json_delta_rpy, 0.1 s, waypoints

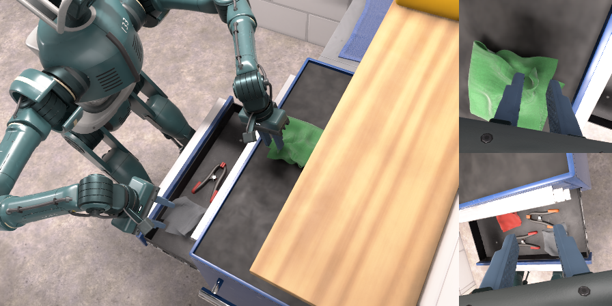R 470 -311 497, 27 33 -90, 2 -94 -34, 40. L 591 -2 441, 25 0 -97, -97 0 -25, 26. Base. Camera 886 -516 1417, -34 38 -86, 86 49 -12

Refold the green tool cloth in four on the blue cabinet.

{"right": {"rotation": {"roll": 0.4, "pitch": 0.1, "yaw": -0.5}}, "left": {"position": {"x": 4.4, "y": 0.0, "z": -11.9}, "rotation": {"roll": 0.0, "pitch": 2.0, "yaw": 0.0}}, "base": {"forward": -0.2, "left": -0.2, "turn_left": 0.0}}
